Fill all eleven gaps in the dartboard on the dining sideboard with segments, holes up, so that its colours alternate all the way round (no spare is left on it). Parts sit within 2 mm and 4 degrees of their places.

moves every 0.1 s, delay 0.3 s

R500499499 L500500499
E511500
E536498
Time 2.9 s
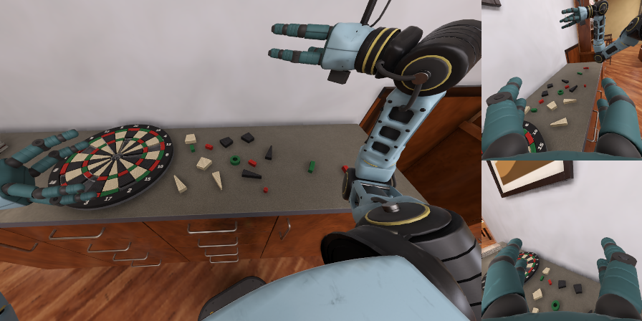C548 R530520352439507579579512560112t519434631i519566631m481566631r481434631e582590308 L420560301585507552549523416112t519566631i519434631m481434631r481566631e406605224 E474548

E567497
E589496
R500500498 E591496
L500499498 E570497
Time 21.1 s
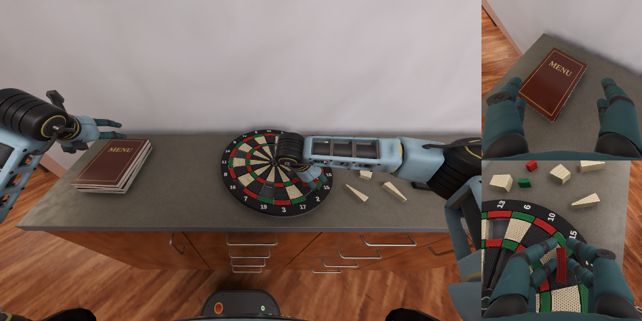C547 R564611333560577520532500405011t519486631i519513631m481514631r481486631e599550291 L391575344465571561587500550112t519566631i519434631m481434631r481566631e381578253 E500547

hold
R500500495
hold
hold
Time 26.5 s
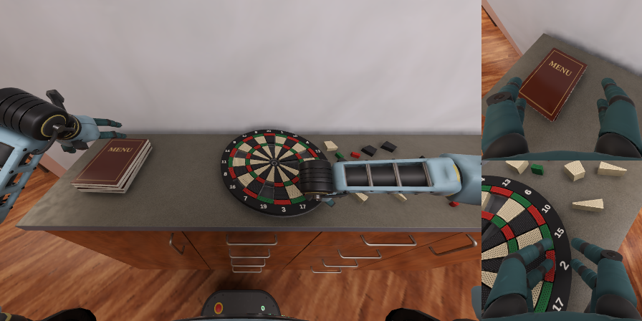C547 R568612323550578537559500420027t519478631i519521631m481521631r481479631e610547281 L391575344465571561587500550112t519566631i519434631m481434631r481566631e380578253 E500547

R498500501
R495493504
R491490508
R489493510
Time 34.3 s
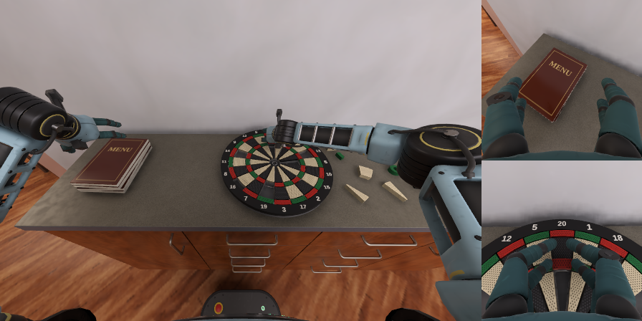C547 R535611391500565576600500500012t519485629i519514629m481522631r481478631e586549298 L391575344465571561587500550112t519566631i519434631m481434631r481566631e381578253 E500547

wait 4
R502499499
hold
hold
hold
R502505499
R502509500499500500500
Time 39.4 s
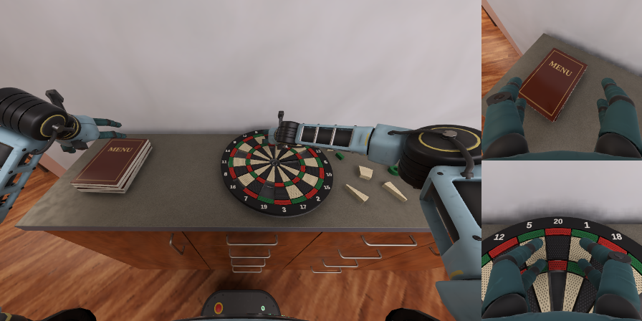C547 R539612392500567575600500501058t519462631i519537632m481537631r481463631e588549297 L391575344465571561587500550112t519566631i519434631m481434631r481566631e381578253 E500547

R572499502498496500500e526499481
R572499503498496500500e521499483
R572499503498496500500
R571501502498495499500
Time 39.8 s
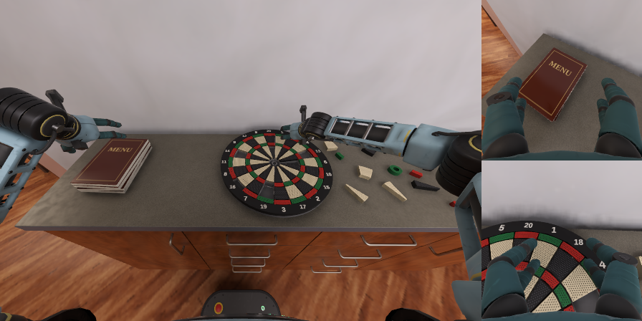C547 R559609393495568573600500506071t519457631i519544631m481543631r481457631e599547290 L391575344465571561587500550112t519566631i519434631m481434631r481566631e380578253 E500547

R569510502498495499500
R564518502498495499500
R550520501
R534517500499497500500
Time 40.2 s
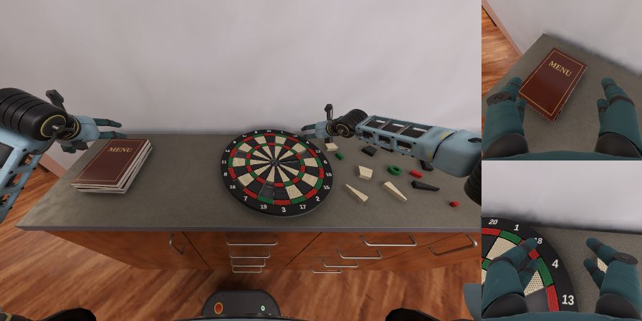C547 R583609395492570571599501511071t519457631i519544631m481543631r481457631e606548284 L391575344465571561587500550112t519566631i519434631m481434631r481566631e380578253 E500547

R521512500
R514509499
R508505499
hold
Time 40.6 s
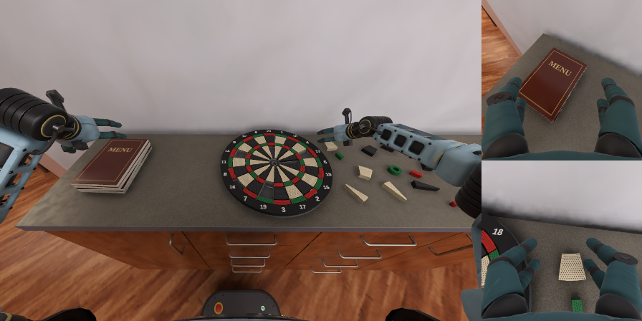C547 R601615395489572569599501516071t519457631i519544631m481543631r481457631e607555283 L391575344465571561587500550112t519566631i519434631m481434631r481566631e380578253 E500547

hold
hold
hold
hold
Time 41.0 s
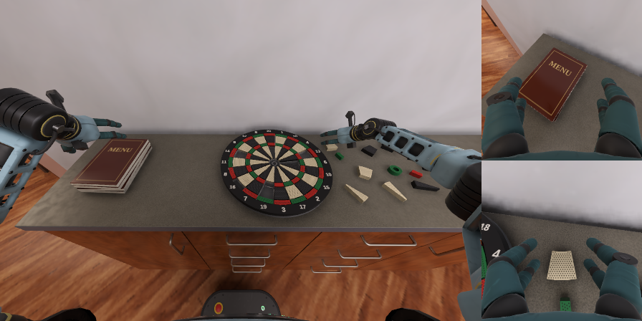C547 R605617396488572568599501517071t519457631i519544631m481543631r481457631e606558284 L391575344465571561587500550112t519566631i519434631m481434631r481566631e380578253 E500547

hold
R498499499
hold
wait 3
R499505498t500512500i500489500m500488500r500512500
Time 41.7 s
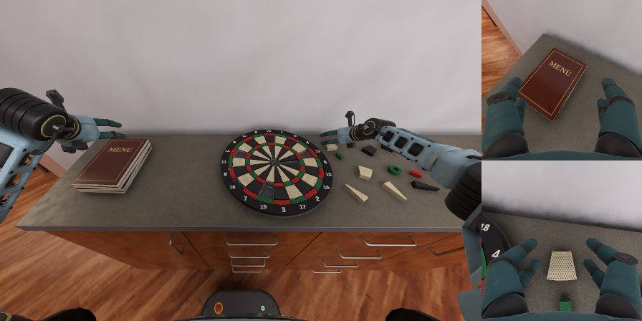C547 R605617396488572568599500517071t519457631i519544631m481543631r481457631e606558284 L391575344465571561587500550112t519566631i519434631m481434631r481566631e380578253 E500547

R499511498
R499512498t500512500i500489500m500488500r500511500
R499508498t500511500i500488500m500488500r500512500
R499503498t500505500i500490500m500495500r500505500
Rt500506500i500494500m500495500r500506500
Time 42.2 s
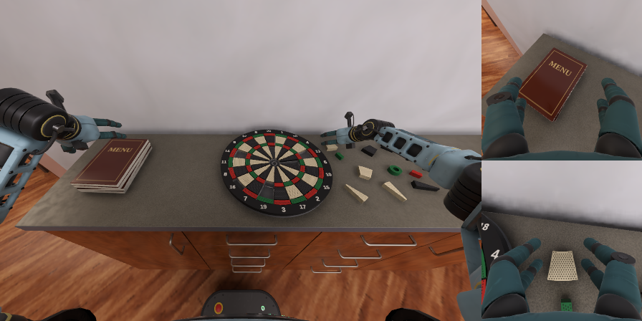C547 R604619396488572568599500517056t519465631i519537631m481536631r481464631e606558284 L391575344465571561587500550112t519566631i519434631m481434631r481566631e380578253 E500547

Rt500502499i500498499r500502499
Rt500505498i500495498m500492498r500508498
Rt500505499i500493498m500490498r500510498
R500498499t500504499
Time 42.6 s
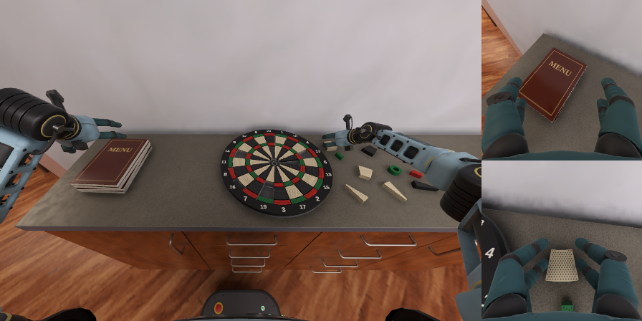C547 R604621396488572568599501517037t519474631i519527631m481529631r481471632e606560284 L391575344465571561587500550112t519566631i519434631m481434631r481566631e380578253 E500547

R500488499m500491498r500509498
R498477497t500497501i500503501m500496500r500504500
R489468490500502500500m500495500
R478466480500504500500r500505500
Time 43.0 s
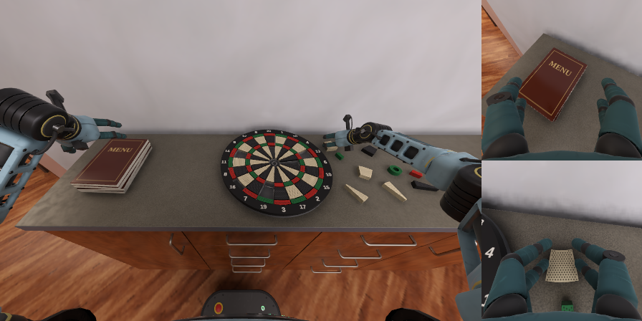C547 R604621396488572568599500517026t519479630i519521630m481528631r481472631e606560284 L391575344465571561587500550112t519566631i519434631m481434631r481566631e380578253 E500547

R465470470500506500500i500502501m500493499r500507499
R456478463500507500500m500493499
R451487459500508500500m500492498r500508498
R449494458500508500500m500491498r500509498
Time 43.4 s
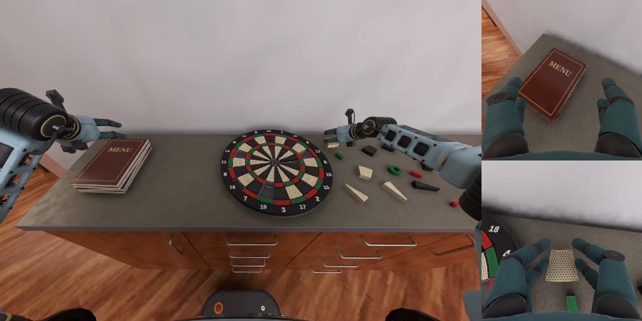C547 R601613393490572569599500515030t519477631i519523630m481528632r481472632e609553281 L391575344465571561587500550112t519566631i519434631m481434631r481566631e380578253 E500547

R449497457500508500500e506492490
R448499457500508501500m500490498r500510498
R448499457500509501500r500511498
R448499458500509501500m500489498
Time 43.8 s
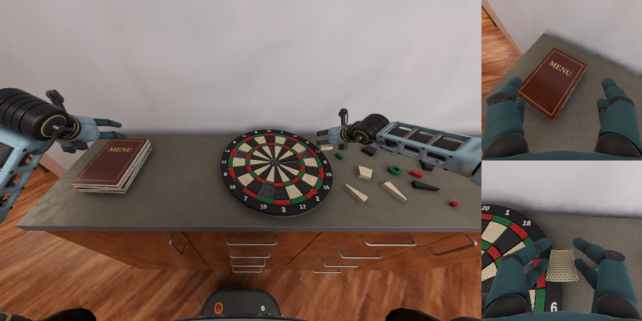C547 R587607381496572569600500506032t519476631i519524631m481528632r481472632e615546274 L391575344465571561587500550112t519566631i519434631m481434631r481566631e380578253 E500547

R448499458500509500500m500488497r500512498
R448499458500508500500r500512498
R448500457499508500500m500487497r500513497e483496522
R449500457499508500500m500486497r500514497e478494526
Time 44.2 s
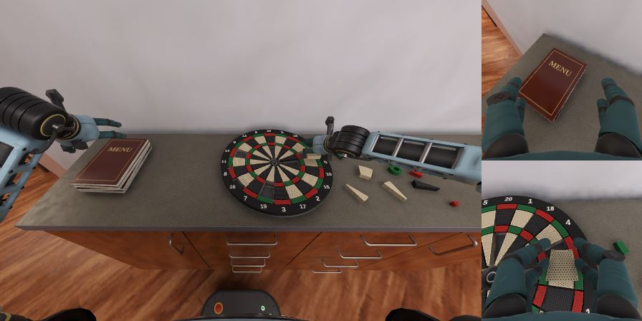C547 R570607367503572570600500496032t519476631i519524631m481528632r481473632e616545273 L391575344465571561587500550112t519566631i519434631m481434631r481566631e380578254 E500547

R449500457499509500500
R449501457500509500500m500485496r500515496
R449502457500509500500
R449504458500508500500m500484496r500516496
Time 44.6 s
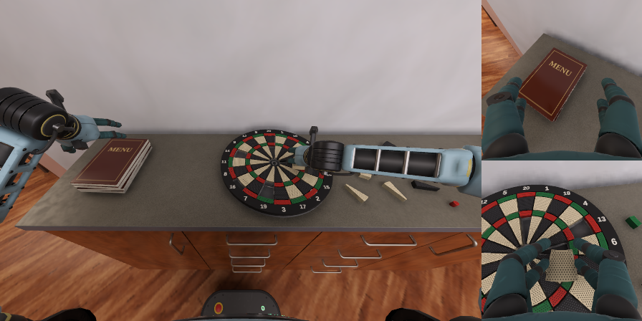C547 R553607354509572569599500487032t519476631i519524631m481527632r481473632e611544279 L391575344465571561586500550112t519566631i519434631m481434631r481566631e380578253 E500547

R453508460499508500500
R459511465499507500500m500483495r500517495
R470510473499505500500r500518495
R480508482500503500500m500482495e474506513
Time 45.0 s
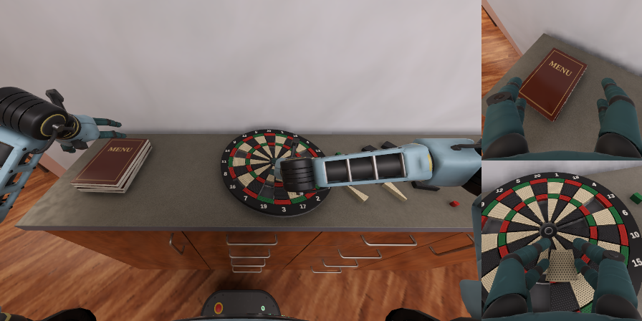C547 R537607340516571568597500477032t519476631i519524631m481527632r481473632e599544290 L391575344465571561586500550112t519566631i519434631m481434631r481566631e381578254 E500547

Rr500519494e486502506
Rm500481495
R500500498r500520494
Rm500480494
